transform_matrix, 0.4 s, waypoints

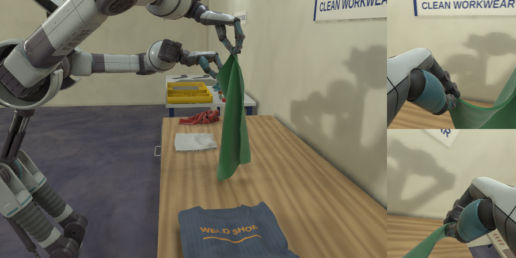R 804 -122 1340, 32 -19 -93, 79 -49 37, 0, tips 21 49 154, 31 64 155, 6 63 154. L 781 38 1217, 55 -42 -72, -82 -43 -37, 0, tips 20 -49 153, 32 -61 154, 6 -62 155. Base. Camera 542 -1377 1417, 8 95 -29, 100 -8 0
right matrix: 0.520 0.794 0.316 0.804 0.854 -0.486 -0.186 -0.122 0.006 0.366 -0.931 1.340; gripper: 0.000; thumb: 0.021 0.049 0.154; index: 0.031 0.064 0.155; middle: 0.006 0.063 0.154
left matrix: 0.153 -0.823 0.547 0.781 -0.801 -0.427 -0.419 0.038 0.578 -0.374 -0.725 1.217; gripper: 0.000; thumb: 0.020 -0.049 0.153; index: 0.032 -0.061 0.154; middle: 0.006 -0.062 0.155
base: 0.000 0.000 0.000

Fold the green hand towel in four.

right matrix: 0.331 0.878 0.346 0.779 0.943 -0.312 -0.113 -0.129 0.009 0.364 -0.931 1.340; thumb: 0.025 0.077 0.142; index: 0.028 0.043 0.146; middle: 0.006 0.056 0.150
left matrix: 0.047 -0.876 0.480 0.766 -0.897 -0.249 -0.365 0.061 0.439 -0.414 -0.797 1.250; thumb: 0.024 -0.074 0.144; index: 0.028 -0.044 0.147; middle: 0.007 -0.053 0.150
